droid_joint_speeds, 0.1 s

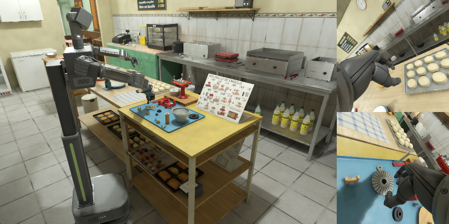R joints 70 6 -108 71 63 -30 20, 510 114 63, 0 0 -100, 49 87 0, 26, tips 13 13 90, 13 66 91, 6 36 63, -8 34 56, -18 33 51. L joints 83 91 -97 93 36 -39 75, 515 612 271, 31 14 -94, -72 -61 -33, 16, tips 13 -20 105, 12 -59 105, 5 -37 62, -9 -34 55, -18 -33 50. Torso joints 899. Base. Camera 123 -1553 765, 28 86 -42, 95 -33 -3

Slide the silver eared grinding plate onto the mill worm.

[-0.10, -0.06, -0.02, -0.12, -0.05, 0.06, -0.01, 0.68, 0.000, 0.000, 0.000, 0.000, 0.000, 0.000, 0.000, 0.000, 0.000, 0.000, 0.000, 0.000, 0.000, 0.000, 0.000, 0.00, 0.00, 0.00, 0.00, 0.00, 0.00, 0.00, 0.81, 0.000, 0.000, 0.000, 0.000, 0.000, 0.000, 0.000, 0.000, 0.000, 0.000, 0.000, 0.000, 0.000, 0.000, 0.000, 0.000, 0.000, 0.000, 0.00]
